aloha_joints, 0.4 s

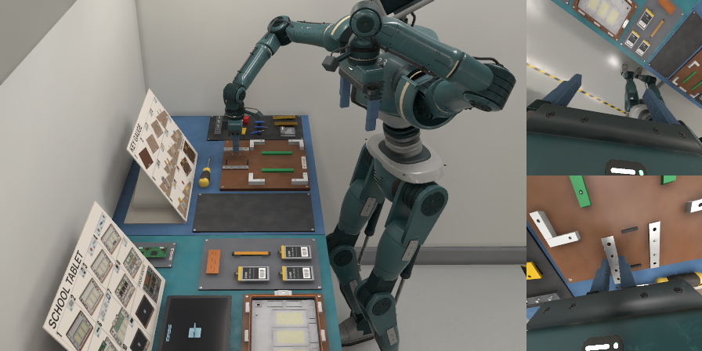R joints 76 67 -108 99 79 -61 -125, 406 -372 49, 0 0 -100, 34 94 0, 17. L joints 159 61 -126 93 -58 115 -151, 359 378 521, 0 0 -100, 0 -100 0, 110. Torso joints 472. Base. Camera 960 1428 1109, -29 -80 -53, -94 34 0
[2.783, 1.070, -2.202, 1.630, -1.016, 2.014, -2.635, 1.00, 1.334, 1.177, -1.877, 1.730, 1.382, -1.070, -2.175, 0.16, 0.472, 0.000, 0.000, 0.000]

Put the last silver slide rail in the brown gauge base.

[2.783, 1.070, -2.202, 1.630, -1.016, 2.014, -2.635, 1.00, 1.311, 1.166, -1.882, 1.707, 1.373, -1.045, -2.179, 0.00, 0.472, 0.000, 0.000, 0.000]
